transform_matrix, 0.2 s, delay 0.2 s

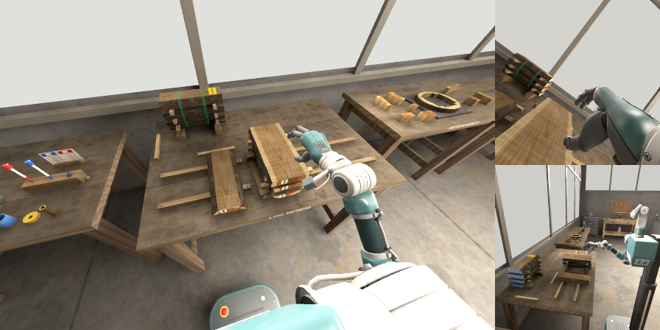R 488 -291 246, 68 8 -73, 73 7 68, 66, tips 15 6 124, 24 87 125, 6 87 125, -10 40 66, -21 39 60. Base. Head -15 50. Camera 126 -24 648, 62 -16 -77, -26 -97 0
matrix: -0.104 0.728 0.678 0.488 0.994 0.070 0.078 -0.291 0.009 0.683 -0.731 0.246; gripper: 0.066; thumb: 0.015 0.006 0.124; index: 0.024 0.087 0.125; middle: 0.006 0.087 0.125; ring: -0.010 0.040 0.066; little: -0.021 0.039 0.060
base: 0.000 0.000 0.000
head: -0.263 0.872

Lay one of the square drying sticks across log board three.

matrix: -0.096 0.809 0.580 0.522 0.995 0.079 0.054 -0.289 -0.002 0.583 -0.813 0.244; thumb: 0.015 0.007 0.124; middle: 0.006 0.087 0.124
base: 0.000 0.000 -0.001
head: -0.261 0.872
